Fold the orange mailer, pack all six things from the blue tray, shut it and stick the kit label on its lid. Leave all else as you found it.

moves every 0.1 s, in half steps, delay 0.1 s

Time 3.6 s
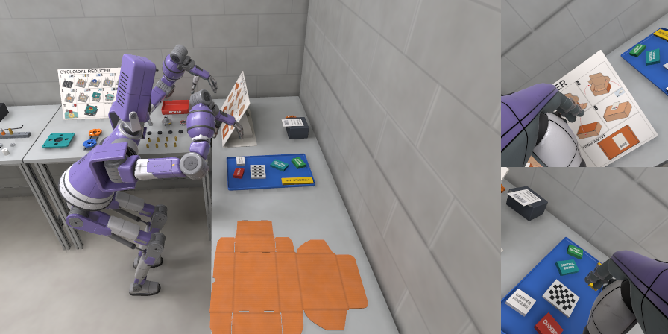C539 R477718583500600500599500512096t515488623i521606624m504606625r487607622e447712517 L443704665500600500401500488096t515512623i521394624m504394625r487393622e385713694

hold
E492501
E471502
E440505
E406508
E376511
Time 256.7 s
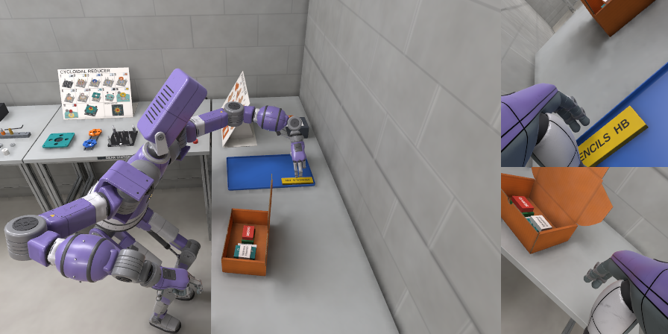C539 R449738397500600500597500526096t515488623i524606624m506606626r490540566e354682403 L559761572514599500495500600060t515490625i524415626m506416626r490460565e484705607

hold
Lm500499500
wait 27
Lt500503500i500495499m500498500
Lt499516499i500481496m500488498r500501510
Lt499529494i498469490m499472493r498483537
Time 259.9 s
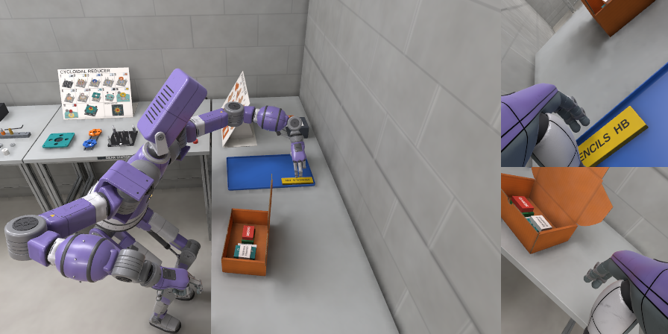C539 R449738397500600500597500526096t515488623i524606624m506606626r490540566e354682403 L559761572514599500495500600065t515493625i524412625m506414625r490460567e484705607

Lt501537486i497467487m498462487r496440547
Lt502528485i498473485m498471488r496420531
Lt501518487m499480489r500425502
Li500492494m499491493
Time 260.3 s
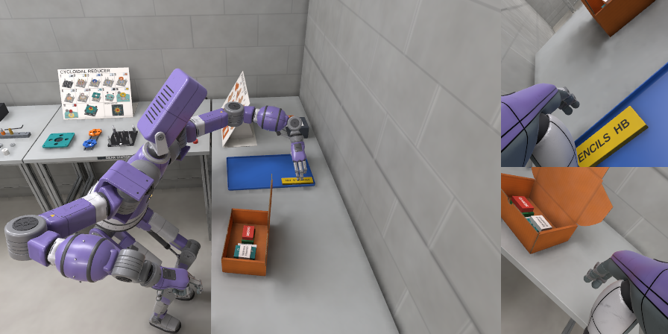C539 R449738397500600500597500526096t515488623i524606624m506606626r490540566e354682403 L559761572514599500495500600096t516532612i521375611m504376613r486396616e484705607

Lt499503496
Lr500495497
Lt500500499
hold
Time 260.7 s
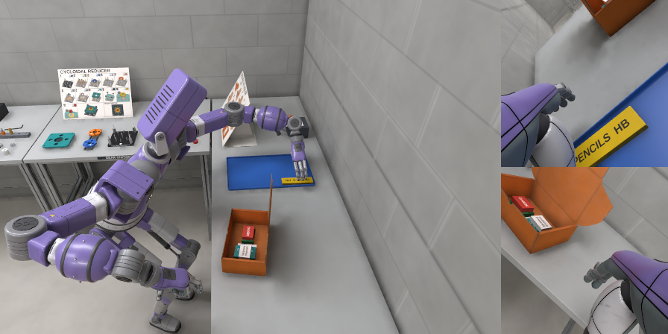C539 R449738397500600500597500526096t515488623i524606624m506606626r490540566e354682403 L559761572514599500495500600096t515536606i521370607m504370608r488369605e484705607

L496504507499494502500
L489512519499484506500
L482520534498472511500
L476526544497464512500
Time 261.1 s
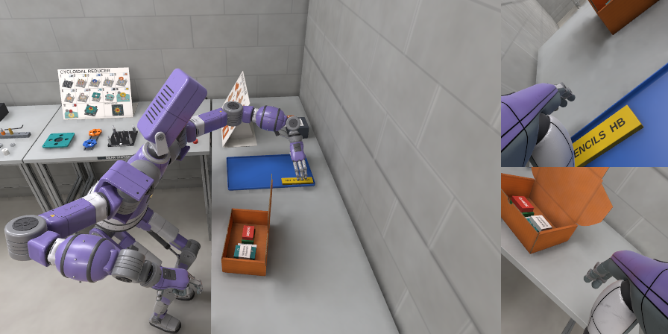C539 R449738397500600500597500526096t515488623i524606624m506606626r490540566e354682403 L557763576510600501484501599096t515536606i521370607m504370608r487369605e481706611

L475528545497462512500
L475530541497464512500
L481530531497472510500
L490528517497484505500
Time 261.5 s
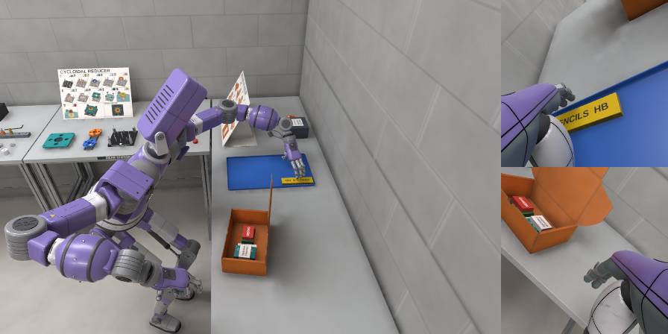C539 R449738397500600500597500526096t515488623i524606624m506606626r490540566e354682403 L552769584501600500460500592096t515536606i521370607m504370608r487369605e474707617

L496526507
L499524502
L502518501
L501512503
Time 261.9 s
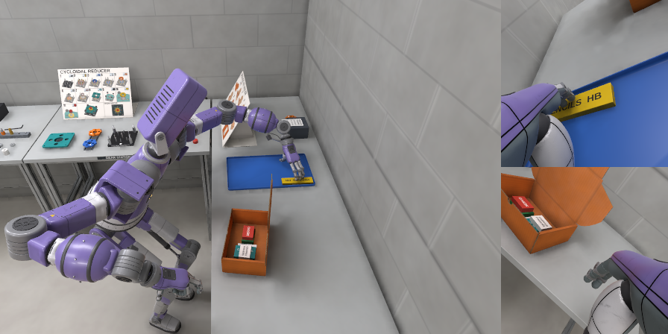C539 R449738397500600500597500526096t515488623i524606624m506606626r490540566e354682403 L552774585500600499458501591096t515536606i521370607m504369608r487369605e474709617

L500506507
L497504512502500501500m500501501
L496504518m500502502
L496504521
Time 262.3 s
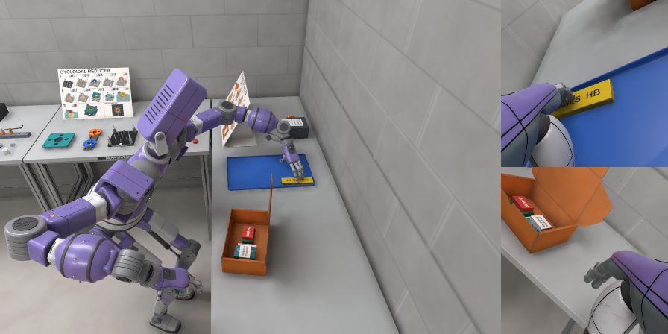C539 R449738397500600500597500526096t515488623i524606624m506606626r490540566e354682403 L551774587501600499458501591096t515536606i521370607m504367606r487369605e473709618

L496504521m500504503
L497502520m500505503
L498502515i500501500m500506503
Lm500506503
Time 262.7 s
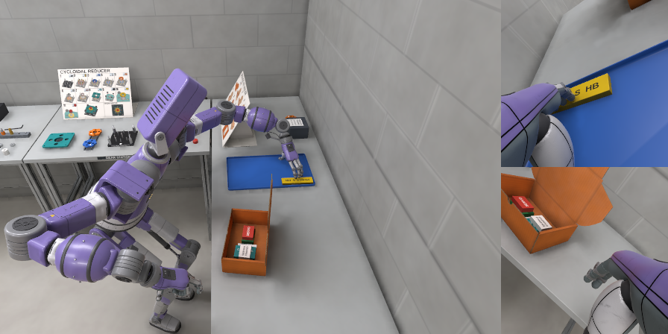C539 R449738397500600500597500526096t515488623i524606624m506606626r490540566e354682403 L551774591501600499458501591096t515536606i521370607m504367607r487369605e472709618

hold
L499504502m499506503
hold
Lm499506504
hold
Lm500506504
hold
hold
Lm500506503
hold
Lm500507503
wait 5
Lm500505503
hold
hold
hold
Lm500504503
hold
hold
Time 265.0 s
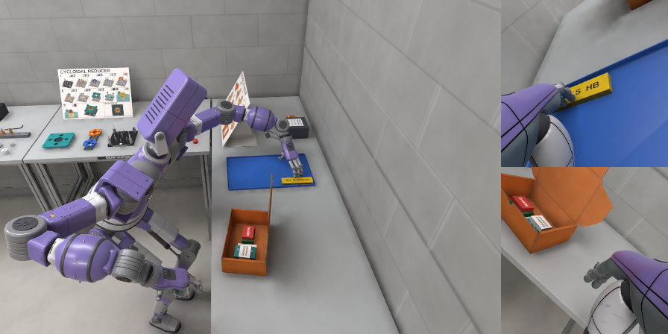C539 R449738397500600500597500526096t515488623i524606624m506606626r490540566e354682403 L551774591501600498458502591096t515536606i521371607m504370608r487369605e472709619

hold
Lm500504503
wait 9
Lm500503502
hold
hold
hold
hold
hold
hold
hold
L499494495
L499482490
L499466483m500502501
L498456480m500498498
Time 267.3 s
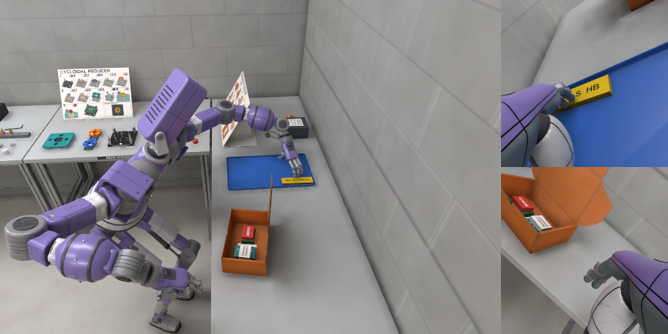C539 R449738397500600500597500526096t515488623i524606624m506606626r490540566e354682403 L550772590500600499458501591096t515536606i521371607m504373610r487369605e472708619

L497458482m500497498e498476503
L498466485e498484503
L501480491e500490500
L499494497
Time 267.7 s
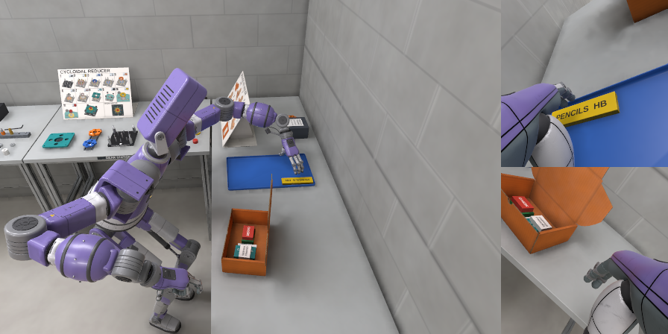C539 R449739397500600500597500526096t515488623i524606624m506606626r490540566e354682403 L550764586500600500458500591096t515536606i521371607m504370608r487369605e471705620

hold
hold
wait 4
Lt500499501i500502502r500501500
Lt501493507i501507508m501505505r500515507
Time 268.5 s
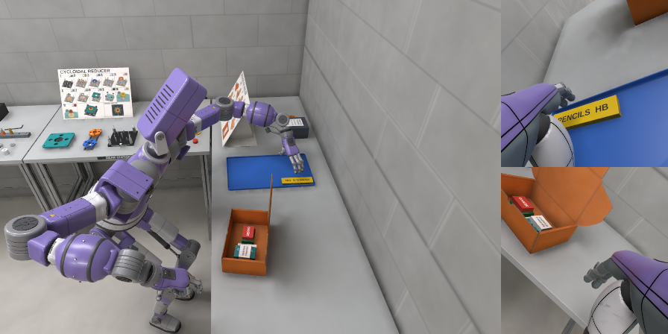C539 R449738397500600500597500526096t515488623i524606624m506606626r490540566e354682403 L550763586500600500458500591096t515536606i521371607m504370608r487369605e471704620

Lt502487511i502517514m502513511r500559506
Lt498480514i502521515m502516513r502584479
Lt498483510i502515509m501518511r502571460
Lt500488506i501508504m501513507r503534456
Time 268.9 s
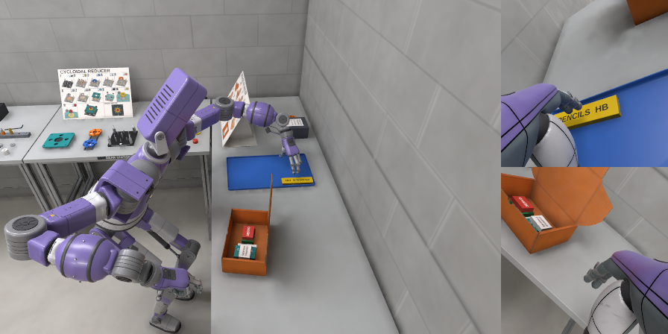C539 R449738397500600500597500526096t515488623i524606624m506606626r490540566e354682403 L550763586500600500458500591096t514518621i524389622m506385621r488452591e471704620

Lt501494502i500505502
hold
Lr500501497
hold
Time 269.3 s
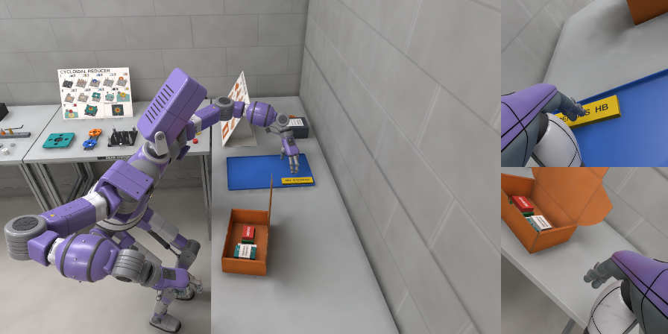C539 R449738397500600500597500526096t515488623i524606624m506606626r490540566e354682403 L550763586500600500458500591096t515512623i524395625m507393625r490460567e471704620

Lt500494501i500502500m500502500r500500499
L505500489500506500500t500487502i500508501m500508500
L511502478500514500500t500483501i500512500m500513500
L516502465500522500500t500486500i500508499m500513500
L519502460500528500500t500489500m500513500
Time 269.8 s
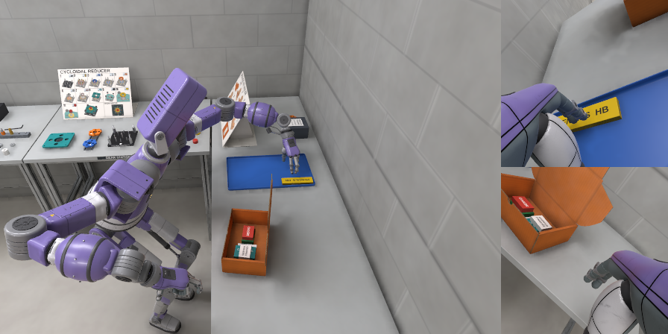C539 R449738397500600500597500526096t515488623i524606624m506606626r490540566e354682403 L551764583500600500464500593078t515498624i523407627m507403625r490460566e475705616

L523502455500530500500i500505499m500511500
L523502455500530500500m500505500
L520502463500526500500i500506500m500504500
L517502468500522500500i500501500m500500501
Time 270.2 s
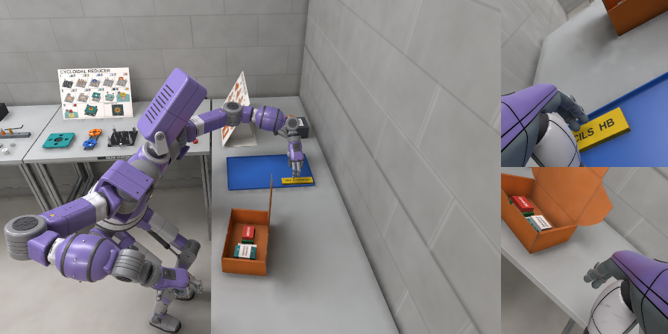C539 R449738397500600500597500526096t515488623i524606624m506606626r490540566e354682403 L556764574500600499484501599062t515490624i523412625m506414625r490460566e485707606

L512502477500516500500t500494500i500502500m500503500
L508500484500510500500t499500500m500501500
L504500493t500494500i500504500m500504499r500500499
L502500497501502498500t500503500i500502500m500501500r500500501
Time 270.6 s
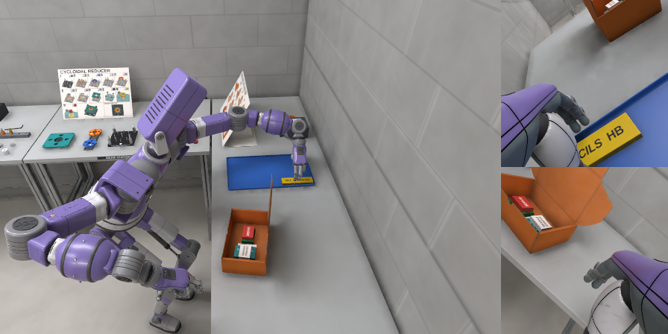C539 R449738397500600500597500526096t515488623i524606624m506606626r490540566e354682403 L558764570500600499494501600057t515487625i523415625m506417625r490460566e489707600

L500500500m500499500
Lm500499500r500500501
Lm500499500
hold
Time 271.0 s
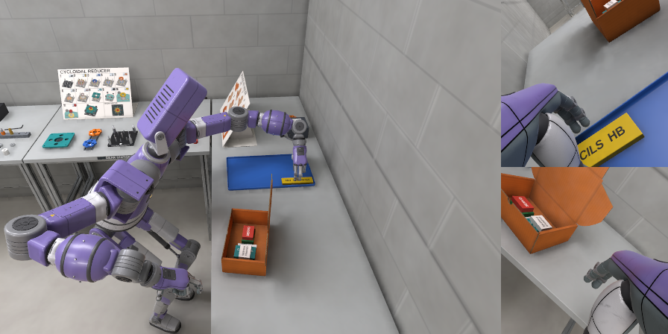C539 R449738397500600500597500526096t515488623i524606624m506606626r490540566e354682403 L558764570501600500495500600058t515490625i523417625m506417625r490460567e488707601

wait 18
L498510499
L499520497
L498524499
L498524499
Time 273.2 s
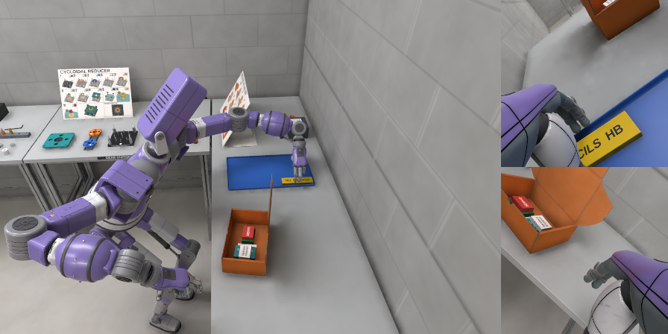C539 R449738397500600500597500526096t515488623i524606624m506606626r490540566e354682403 L558767570500600500495500600058t515490625i523417625m506417625r490460567e488709600

L500520500
L499516502
L500510504
L500508507
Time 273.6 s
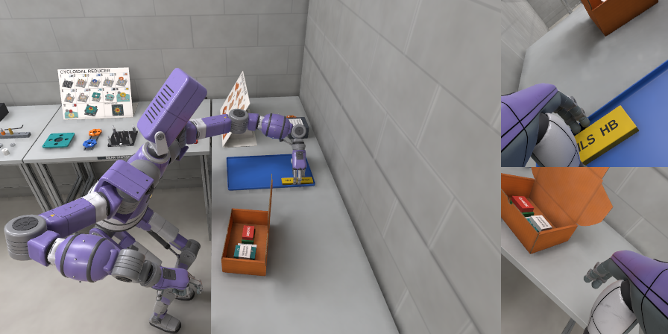C539 R449738397500600500597500526096t515488623i524606624m506606626r490540566e354682403 L558771570501600500495500600058t515490625i523417625m506417625r490460567e488710600

L499506509
L498506511
L500504512
L501502510
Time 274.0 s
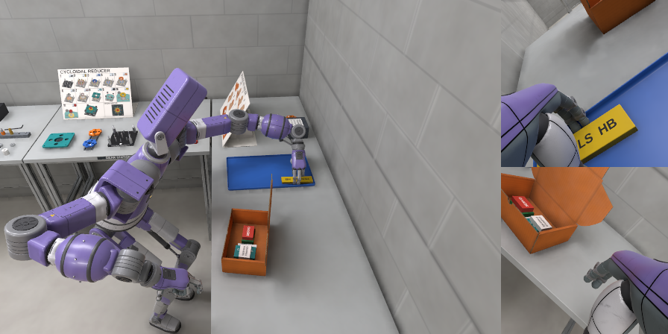C539 R449738397500600500597500526096t515488623i524606624m506606626r490540566e354682403 L558772572501600500495500600058t515490625i523417625m506417625r490460567e488711600

hold
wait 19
L499500497t500497500i500503500m500503500
L500500496t500495500i500505500m500505500
L500500496500502500500
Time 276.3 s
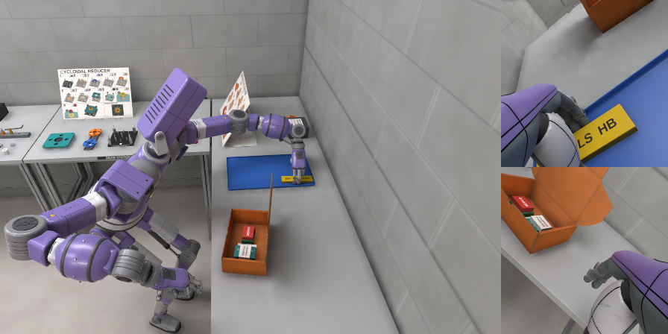C539 R449738397500600500597500526096t515488623i524606624m506606626r490540566e354682403 L558772572501600500495500600056t515489625i523418625m506418625r490460567e488711600

L501500494t500496500i500505500m500505500
L501500494t500496500i500505500m500505500
L501500494500502500500t500496500i500505500m500505500
L501500494t500496500i500505500m500505500
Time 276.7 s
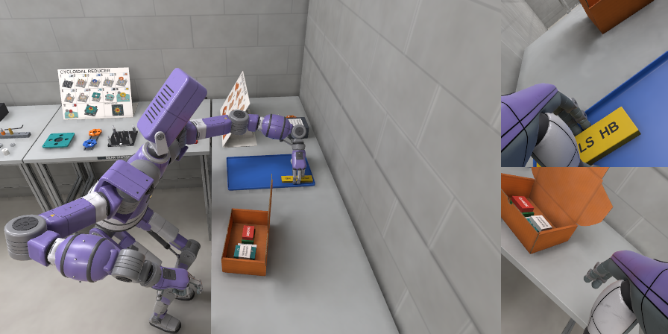C539 R449738397500600500597500526096t515488623i524606624m506606626r490540566e354682403 L558772571501600500496500600044t515483625i523424625m506424625r490460567e489711599

L500500496t500496500i500505500m500505500
L499500497500502500500t500496500i500505500m500505500
L499500497t499500500i500505500m500505500
L499496497t500495499i500501499m500501499r500500499
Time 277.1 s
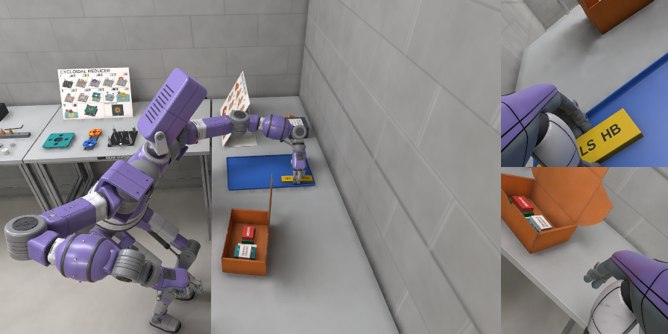C539 R449738397500600500597500526096t515488623i524606624m506606626r490540566e354682403 L558772570501600500497500600038t515481625i523429626m506429625r490460567e489711598

L500490500t500488498i500503499m500503499r500500497
L500474500t501480496i499505499m500505498
L500458500i499508499m500508498r500500497e499474509
L498436499500498500500t502483496i499510498m499510497r500500497e496462514
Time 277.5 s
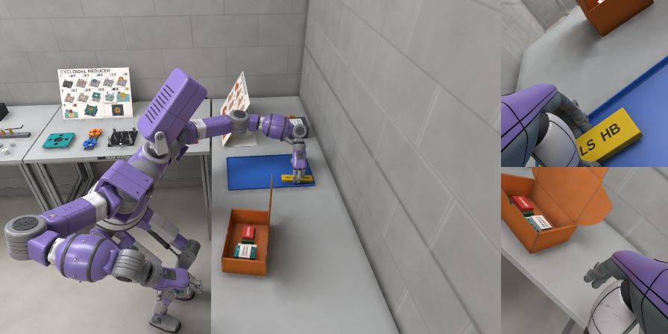C539 R449738397500600500597500526096t515488623i524606624m506606626r490540566e354682403 L558768570501600500497500600035t515479624i523428625m507428625r490460564e489709600

L491420495499496502500
L473418483500490500500r500500497
L452436471502482501500t501483496r500500497
L431456456500474500500
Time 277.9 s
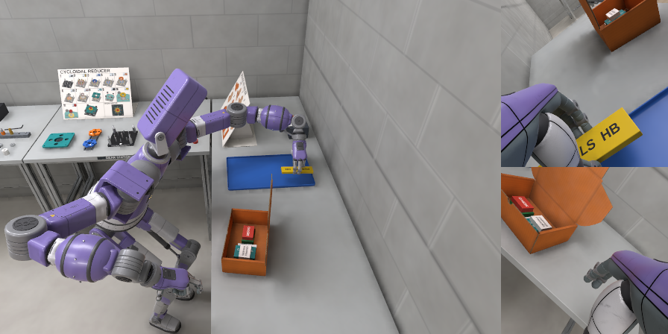C539 R449738397500600500597500526096t515488623i524606624m506606626r490540566e354682403 L554753568501600500492500600035t516479624i523429625m506429625r490460560e483701608

L413472443499466502500r500499497
L399486432499462502500
L394490424497458501500
L395494418497458501500m500509497r500499499
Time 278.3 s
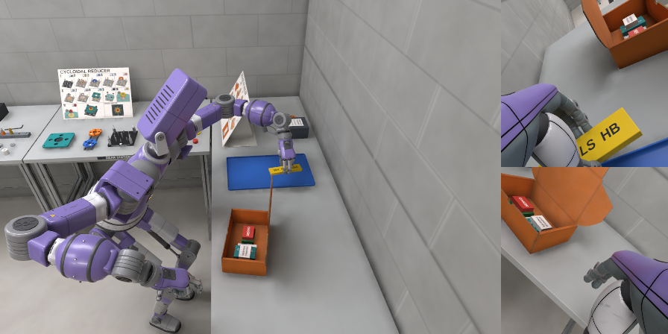C539 R449738397500600500597500526096t515488623i524606624m506606626r490540566e354682403 L536748556500600501468499595035t515479624i523429625m506429625r490459557e469700621

Re500502500 L400496411497458501500e476490516
L408498402499458502500
L414496394499456502500r500499499
L425500392499456502500
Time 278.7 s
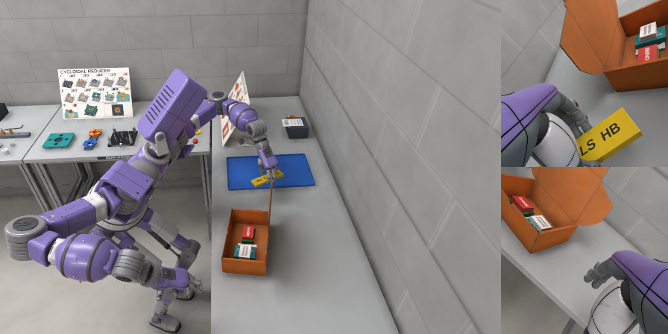C539 R449738397500600500597500526096t515488623i524606624m506606626r490540566e354682403 L516747537501600501441500581035t515479624i523429625m506429625r490458556e469698621

L438500390497458501500
L456500387497460501500e597468395
L466500379497458501500e603466357
L477498372499456502500e595468328
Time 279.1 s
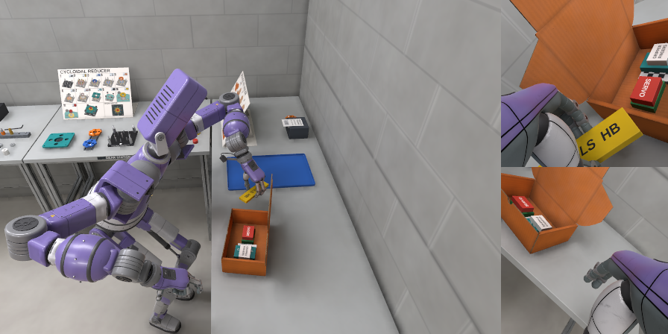C539 R449738397500600500597500526096t515488623i524606624m506606626r490540566e354682403 L505747514500600500420500560035t515479624i523429625m506429625r490457556e488692600

L485498367499456502500e576478317
L489498367500456500500e551486311
L489500364498456499500e527492308
L490500374498460499500e505492330
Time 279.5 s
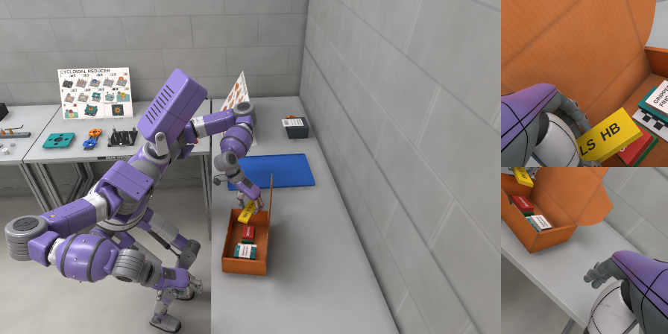C539 R449738397500600500597500526096t515488623i524606624m506606626r490540566e354682403 L502747487499600500405499532035t515479624i523429625m506429625r490457556e500688562

L489500391498464499500
L493498430498478499500
L497502470500490500500
L502500497
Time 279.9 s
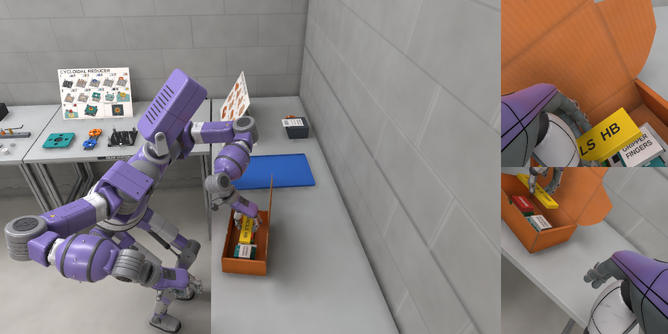C539 R449738397500600500597500526096t515488623i524606624m506606626r490540566e354682403 L500747468500600500401500511035t515479624i523429625m506429625r490457556e498688542

hold
hold
hold
hold
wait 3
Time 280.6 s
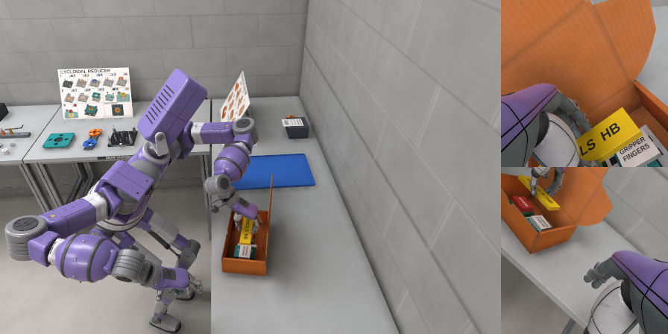C539 R449738397500600500597500526096t515488623i524606624m506606626r490540566e354682403 L500747468500600500401500511035t515479624i523429625m506429625r490457556e498688542

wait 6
L500524500
L500548500
L500562500
L500558500
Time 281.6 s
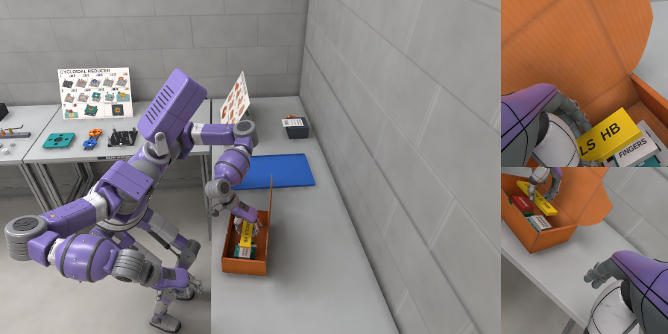C539 R449738397500600500597500526096t515488623i524606624m506606626r490540566e354682403 L500755468500600500401500511035t515479624i523429625m506429625r490457556e499693541

L499546502e502520497
Re502496501 L500532500
L500514500
hold
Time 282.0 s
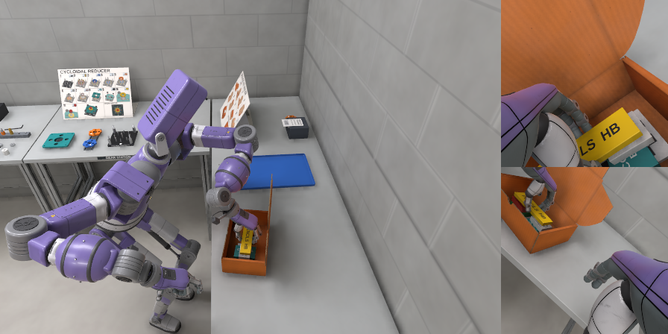C539 R449738397500600500597500526096t515488623i524606624m506606626r490540566e354682404 L500762468500600500401500511035t515479624i523429625m506429625r490457556e499696540

hold
hold
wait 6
Lt500484497i499508498m500508497
Lt500493499i500504499m500504499
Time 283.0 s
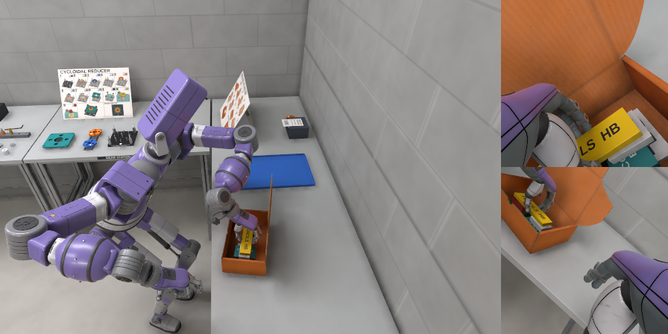C539 R449738397500600500597500526096t515488623i524606624m506606626r490540566e354682404 L500762468500600500401500511035t515479624i523429625m506429625r490457556e499696541

Lt500501500i500499500m500499500
hold
Lt500501500i500498500m500498500
Lt500501500i500498500m500498500
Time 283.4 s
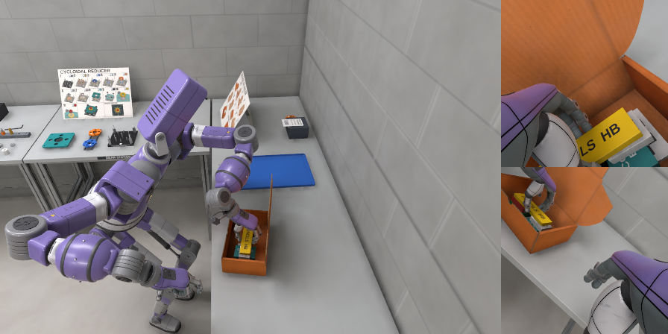C539 R449738397500600500597500526096t515488623i524606624m506606626r490540566e354682404 L500762468500600500401500511039t515481624i524428625m506428625r490457556e499696541

Lt500503500i500496500m500496500
Lt500509500i500490500m500490500r500502504
Lt500514500i500486500m500486500r500501505
Lt500513500i500486500m500486500r500501505
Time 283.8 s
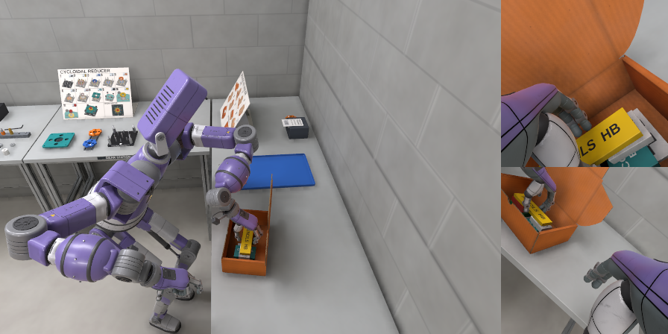C539 R449738397500600500597500526096t515488623i524606624m506606626r490540566e354682404 L500762468500600500401500511056t515489625i524418625m506418626r490459559e499696541

Lr500501506
Lr500501505
Lr500501504
L500492500
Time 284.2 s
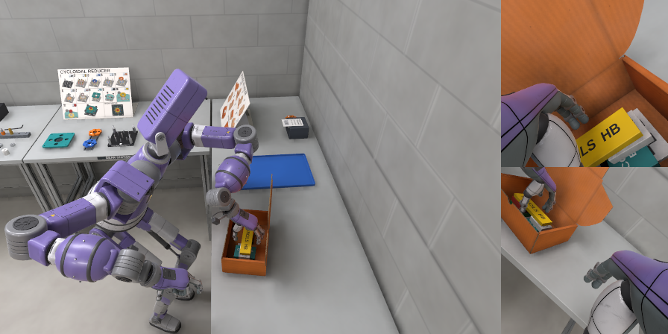C539 R449738397500600500597500526096t515488623i524606624m506606626r490540566e354682404 L500762468500600500401500511073t515497625i524410625m507410626r490460565e499696541

L500478500r500500501
L499456502
L500438504501504498500
L498432515499512497500
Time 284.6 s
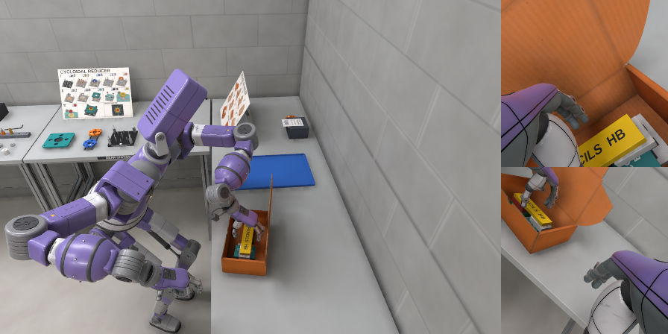C539 R449738397500600500597500526096t515488623i524606624m506606626r490540566e354682404 L500754468500600500401500512073t515497625i524410625m507409626r490460566e499692542

L495438527498524499500
L492458544497538498500e504472582
L490478555496548495500
L489490564496556495500
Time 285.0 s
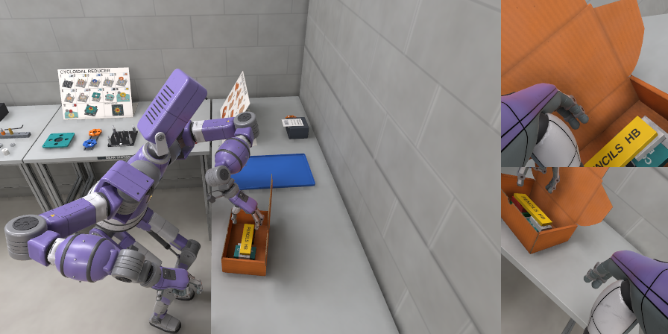C539 R449738397500600500597500526096t515488623i524606624m506606626r490540566e354682404 L498744476503600497407503536073t515497625i524410625m506409626r490460566e499687558

L489496568496562495500
L492498570494566494500e474516643
L494498571494566494500
L493498573496566495500
